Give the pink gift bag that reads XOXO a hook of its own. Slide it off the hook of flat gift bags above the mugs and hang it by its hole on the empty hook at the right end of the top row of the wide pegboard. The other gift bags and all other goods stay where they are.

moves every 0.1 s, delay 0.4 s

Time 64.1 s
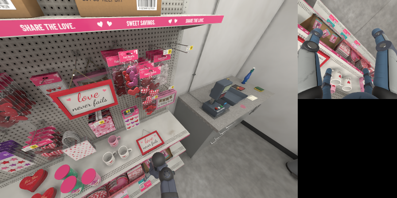C541 R511712294500600500411500454150t500414647i586500647m500586647r414500647e520640229

hold
B501498503
B503491511
B506482522
B509472534
B512464545
B515457554
B518452561
B520447568
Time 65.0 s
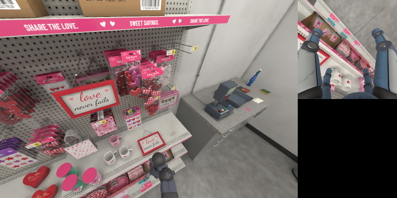C541 R511712295500600500412500453150t500414647i586500647m500586647r414500647e520641229

B521442573
B523439576
B524439578
B524439578
B523440577
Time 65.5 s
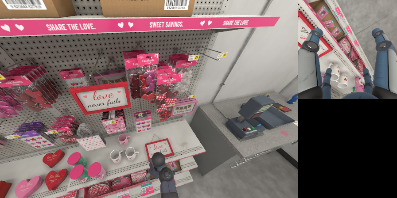C542 R517706298500600500413500451150t500414647i586500647m500586647r414500647e527635232

B522442573
B520447568
B518452562
B515458554
B512464545
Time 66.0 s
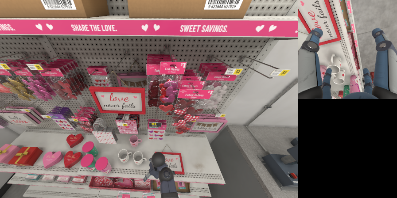C541 R509706296500600500413500451150t500414647i586500647m500586647r414500647e519635229

B509472535
B506481524
B503490512
hold
hold
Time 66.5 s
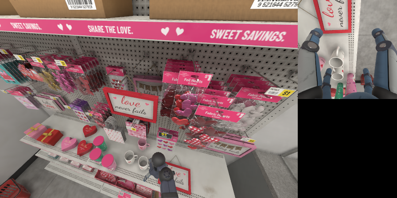C541 R513707295500600500412500452150t500414647i586500647m500586647r414500647e522635230

hold
hold
hold
hold
Re503500504
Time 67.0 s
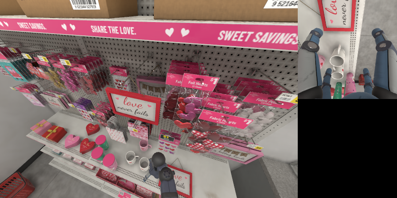C542 R508707296500600500411500454150t500414647i586500647m500586647r414500647e517636231

Re506500508
Re507499511
R500500501e507499513
Re506499514
Re506498515
R500500500e505498515
Re504499513
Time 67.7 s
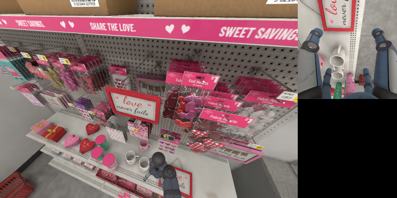C542 R508706296500600500411500454150t500414647i586500647m500586647r414500647e519634234

Re503499512
hold
Re501499507
hold
R500501500
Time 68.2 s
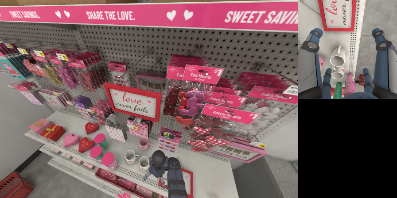C542 R511702292500600501411500455150t500414647i586500647m500586647r414500647e524631237

hold
hold
hold
R497500501501502502500t500502500i498500500m500498500r502500500
R493501502503505504500t500505500i495500500m500495500r505500500
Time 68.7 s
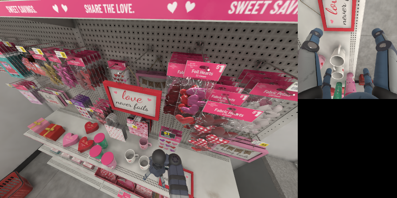C542 R512703294500600500411500454150t500414647i586500647m500586647r414500647e526631241

R488501502505508507500t500508500i492500500m500492500r508500500
R485501503507511509500t500510500i490500500m500490500r510500500
R485500503507513511500t500510500i490500500m500490500r510500500
R486499503507513512500t500507500i490500500m500490500r510500500
R487497503507513512500t500505500i490500500m500490500r510500500
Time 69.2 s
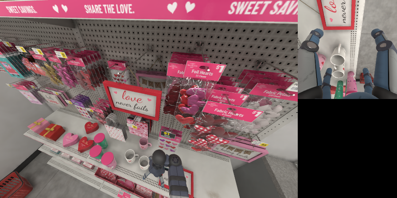C542 R510703295497600502410498457150t500417647i583500647m500583647r417500647e526632240

R488496501506513512500t500505500i489500500m500489500r511500500
R490495501505513512500t500506500i489500500m500489500r511500500
R491494501505513513500t500507500i489500500m500489500r511500500
R491493501504513513500t500508500i489500500m500489500r511500500
R493491500504512513500t500508500i489500500m500489500r511500500
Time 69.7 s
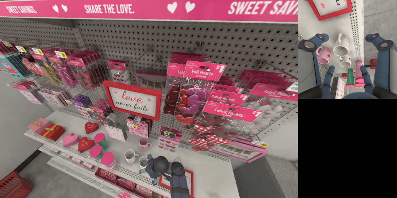C542 R502703297480596517404484478121t500430647i567500647m500567647r433500647e527639232

R494490501504512513500t500509500i489500500m500489500r511500500
R494490500503513514500t500509500i489500500m500489500r511500500
R494488501502513514500t500509500i488500500m500488500r512500500
R496487500502512514500t500509499i488500499m500488499r512500499
R496486501503512514500t500510499i488500499m500488499r512500499
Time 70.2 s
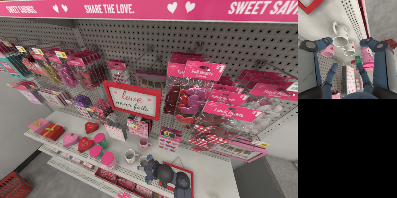C542 R496698298464588532407463499093t500442647i551500647m500551647r449500647e528644222

R497486501502512514500t500510500i488500500m500488500r512500500
R497484501502512514500t500511500i495500500m500495500r505500500
R498483502502512514500t500511500i495500500m500495500r505500500
R498483501501512514500t500511500
R499482503501511515500t500503499i493500498m500493498r507500498
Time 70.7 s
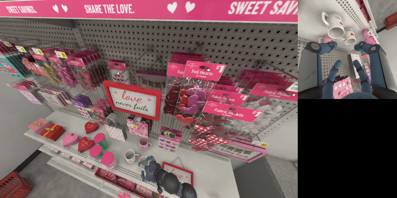C542 R493692299452575546422440517061t500456646i533500647m500533647r467500647e528648213

R499481503502511515500t500512494i478500490m500478490r522500490
R500481503502511515500t500502500i501500500m500501500r499500500
R500480504501511515500t500503500i498500499m500498499r502500499
R501479505501511515500t500509497i490500495m500490495r510500495
R501478505502511515500t500498502i507500503m500507503r493500503
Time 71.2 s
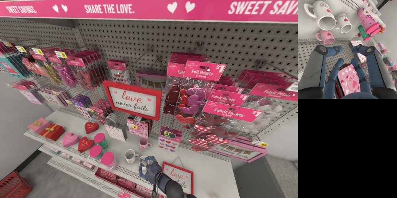C542 R492682300446560559446422530037t500472646i525500646m500525646r475500646e528650206

R501479505502510515500t500496502
R502478507502510516500t500494503
R503477507501510516500
R503477507501510516500
R503477508502510516500
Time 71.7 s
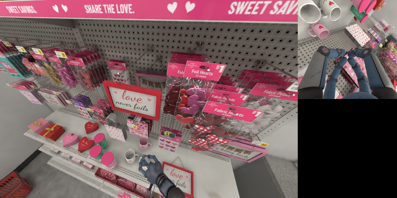C542 R492670303445543572477410537016t500481643i513500642m500513642r487500642e526652199

R503477509502510516500
R504476509502510516500
R504477509501509516500
R503478509501509516500
R503478511502509516500
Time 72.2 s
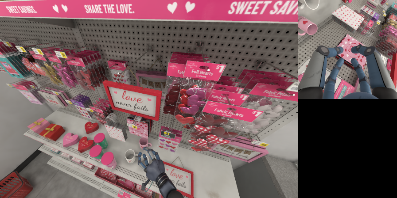C542 R494657307450525583512407536034t500475646i525500647m500525647r475500647e524652194

R502479510502509516500
R502480509501509516500
R501482508500508515500
R501487507500506512500
R500492505500505508500
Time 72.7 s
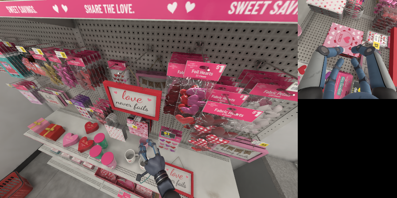C542 R496644312459509591544415529034t500475646i525500647m500525647r475500647e523653192

R500496502500503504500
hold
R500500500
hold
hold
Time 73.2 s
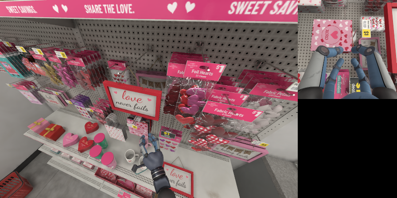C542 R497636317471501596567429521034t500475646i525500647m500525647r475500647e522653193

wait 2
R500499500e500505502
Re500509503
Re500512504
Re500514505
Re500517507
Re500518508
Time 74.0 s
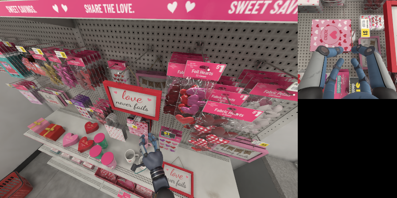C542 R496635317471500596568429520034t500475646i525500647m500525647r475500647e522653193

Re500519509
Re500519510
Re500518510
Re500515510
R500500500e500513508
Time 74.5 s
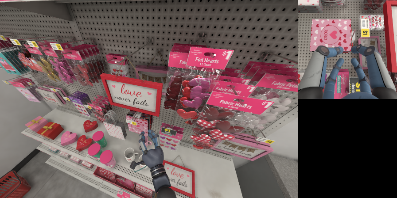C542 R498624315471500596568429520034t500475646i525500647m500525647r475500647e523650194

Re500510507
R500501500
Re500504502
hold
R500500500
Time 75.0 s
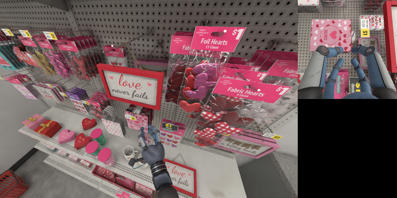C541 R497611316472500596568429520034t500475646i525500647m500525647r475500647e522646200

hold
hold
R500502511
R500504521
R499504528
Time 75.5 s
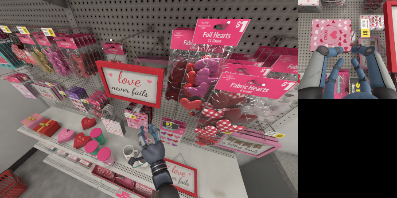C541 R500609318471500596567429521034t500475646i525500647m500525647r475500647e526646204

R500505528
R502503523
R503502516
R501501511
R499500508
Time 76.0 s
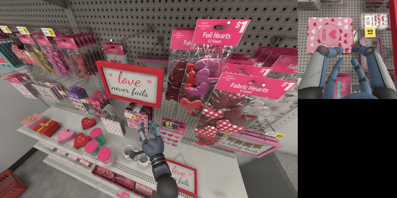C541 R499611325471500596567429521034t500475646i525500647m500525647r475500647e526645209

R497500505
R496500502
R496500501
R496500499500499500500
R496500498
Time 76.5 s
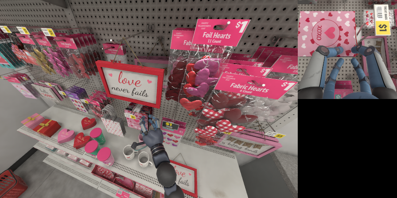C541 R500611334471500596568429521034t500475646i525500647m500525647r475500647e526643216

R496500498500498500500
R496500497500497500500
R496500497500496500500
R496501496500495500500
R497500497500495500500
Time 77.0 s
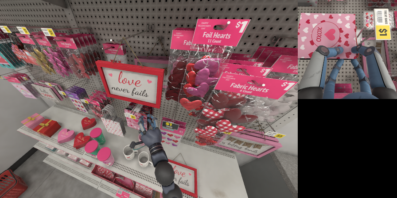C541 R498611334470500595567429521034t500475646i525500647m500525647r475500647e525642216

hold
hold
hold
hold
hold
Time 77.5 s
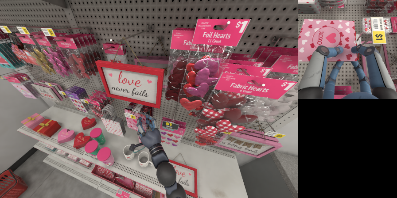C541 R495611332463500593566429526034t500475646i525500647m500525647r475500647e526642217

hold
hold
hold
hold
hold
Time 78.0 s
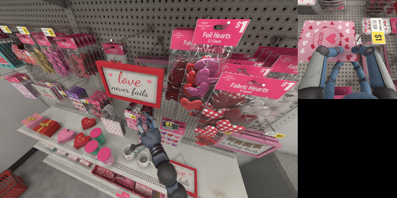C541 R495611332462500593565429527034t500475646i525500647m500525647r475500647e527642217

hold
hold
hold
hold
hold
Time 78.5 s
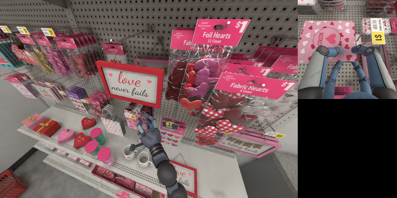C541 R495611332462500593565429527034t500475646i525500647m500525647r475500647e527642217

hold
hold
hold
hold
hold
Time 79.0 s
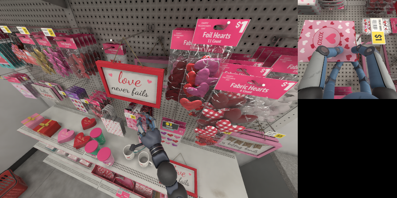C541 R495611332462500593565429527034t500475646i525500647m500525647r475500647e527642217

hold
R497500498503496502500
R495501497507492503500
R494501497509490504500
R493500497510489505500
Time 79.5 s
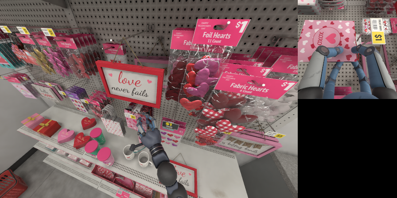C541 R495611332462500593565429527034t500475646i525500647m500525647r475500647e527642217

R493499498511490507500
R494498500512492508500
R494498501512492508500
R494498502512492508500
R493497502512493509500
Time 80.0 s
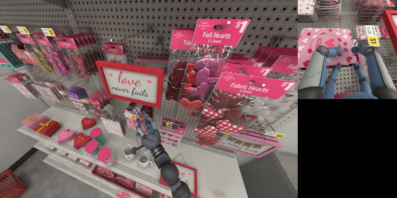C541 R492611331450487586566430527034t500475646i525500647m500525647r475500647e529642217

R492497502512494509500
R492497502512494509500
R492496502511493510500
R493496502510494509500
R494497502509495508500
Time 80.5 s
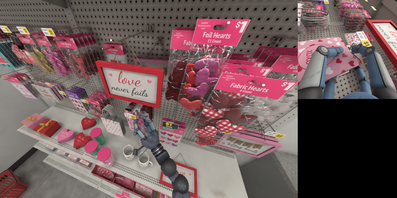C541 R489609331443461572573435522034t500475646i525500647m500525647r475500647e530640223

R497498501
R500498501
R500501499500500500500
hold
hold
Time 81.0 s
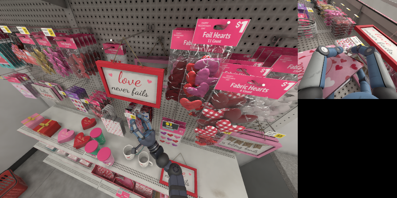C541 R485607331445438556581444519034t500475646i525500647m500525647r475500647e530630238

hold
hold
hold
hold
hold
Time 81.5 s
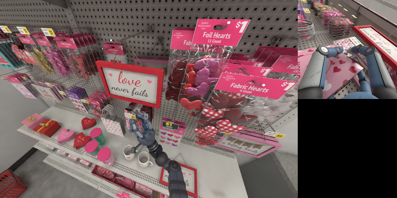C541 R485607332445437555582445518034t500475646i525500647m500525647r475500647e530629240

hold
hold
hold
R500501500t500503500i496500500m500496500r504500500
R500501501t500505500i495500500m500495500r505500500
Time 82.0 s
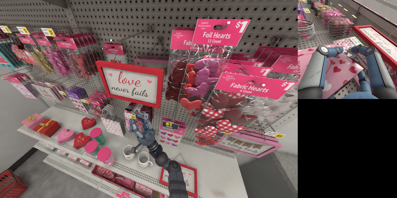C541 R485607332445437555582445518034t500475646i525500647m500525647r475500647e530629240

R500501501i495500500m500495500r505500500
Rt500505500i494500500m500494500r506500500
Rt500505500i494500500m500494500r506500500
Rt500505501i494500500m500494500r506500500
Rt500505500i494500499m500494499r506500499
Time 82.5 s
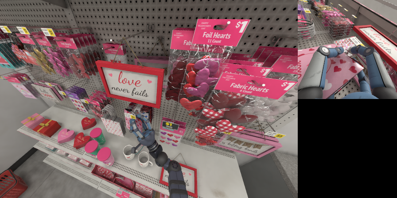C541 R485607332445437555582445518029t500477646i522500647m500523647r478500647e530628240

Rt500505500i494500500m500494500r506500500
Rt500506500i494500500m500494500r505500500
Rt500505500i495500500m500494500r505500500
Rt500506499i493500499m500493499r506500499
Rt500507499i493500499m500491498r507499499
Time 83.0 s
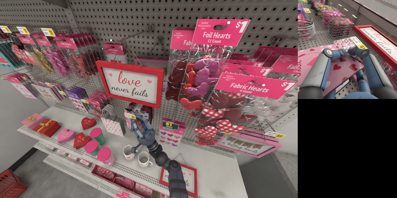C541 R485607332445437555582445518014t500485647i514500647m500515647r486500647e530628241

Rt500503498i491501498m501491498r508498499
Rt500506497i493501497m501493497r506498497
Rt500512494i485501492m501484492r514498492
Rt500517491i478502486m501478487r521498487
Rt500519490i475502484m502475484r524497485
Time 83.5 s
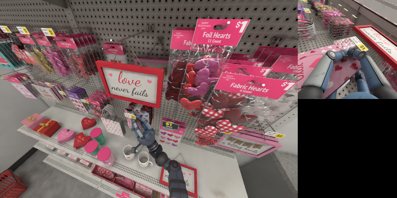C541 R485607332445437555582445518006t500489649i510499649m499511649r489502648e530628241

hold
hold
hold
hold
Rm501476485
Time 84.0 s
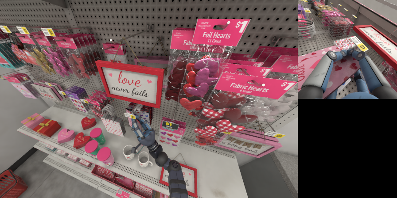C541 R485607332445437555582445518004t500489648i509497649m499510649r490503648e530628241

hold
hold
hold
hold
hold
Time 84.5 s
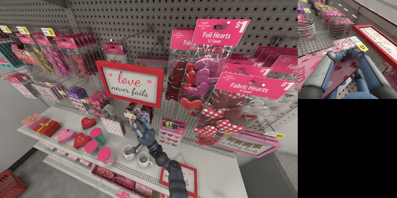C541 R485607332445437555582445518004t500489649i509496648m499509648r490503648e530628241

hold
hold
hold
hold
hold
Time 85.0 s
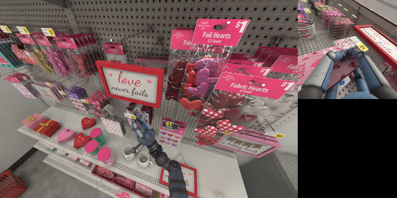C541 R485607332445437555582445518004t500488649i509495648m499509648r491503648e530628241

hold
hold
hold
hold
hold
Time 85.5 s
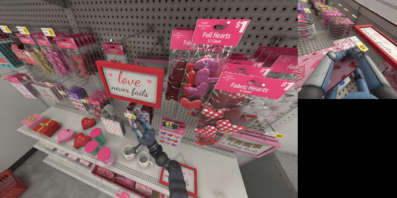C541 R485607332445437555582445518004t500489649i509496648m499509648r490503648e530628241

hold
hold
hold
hold
Ri476505485
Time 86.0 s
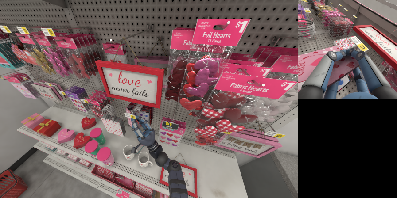C541 R485607332445437555582445518004t500488650i509495648m499508648r490502648e530628241

hold
Rr524499486
hold
hold
hold
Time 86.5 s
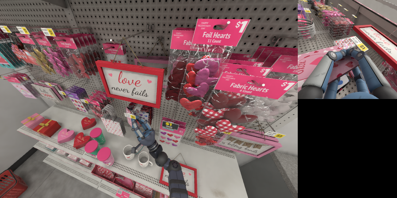C541 R485607332445437555582445518003t500488650i509495648m498507647r490501648e530628241

hold
hold
hold
hold
hold
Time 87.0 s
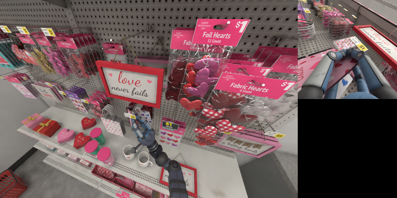C541 R485607332445436555582445518004t500488650i508494648m500508648r491502648e530628241

hold
hold
hold
hold
hold
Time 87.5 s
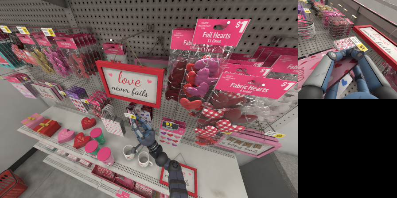C541 R485607332445437555582445518005t500488649i508494648m501509648r492503647e530628241

hold
hold
hold
hold
hold
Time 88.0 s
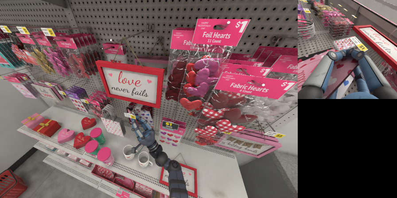C541 R485607332445436554582445518005t500489649i508495648m501510649r492504647e530628241

hold
hold
hold
hold
hold
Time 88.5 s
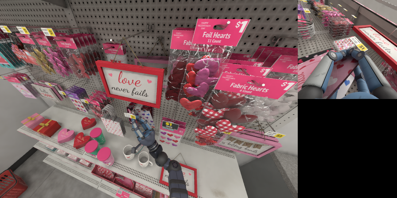C541 R485607332445436554582445518005t500490649i509495648m502510649r492504648e530628241

hold
hold
hold
hold
hold
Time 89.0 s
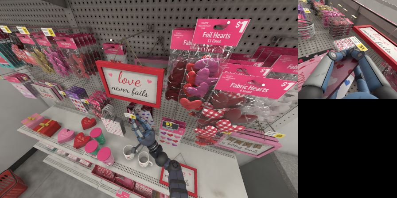C541 R485607332445436554582445518004t500490649i509495648m501510649r492505648e530628241

hold
hold
hold
hold
hold
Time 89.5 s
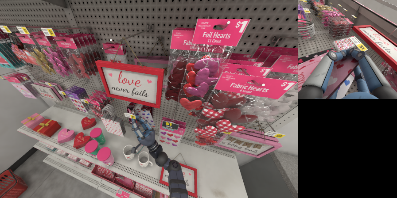C541 R485607332445436554582445518004t500490649i509495648m501510649r492505648e530628241

hold
hold
hold
hold
hold
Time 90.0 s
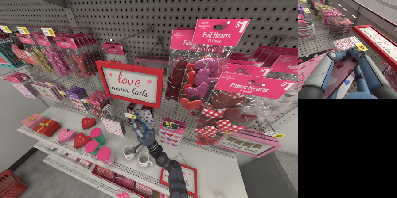C541 R485607332445436554582445518004t500490649i509495648m502510649r493505647e530628241

hold
hold
hold
hold
R498499500
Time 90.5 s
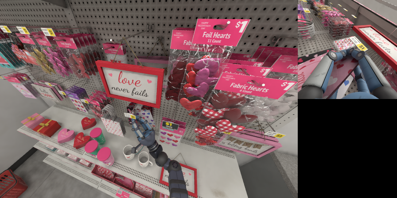C541 R485607332445436554582445518004t500490649i509495648m502510648r493505647e530628241

R498498498
R497499494
R496499492
R496498491
R497497491
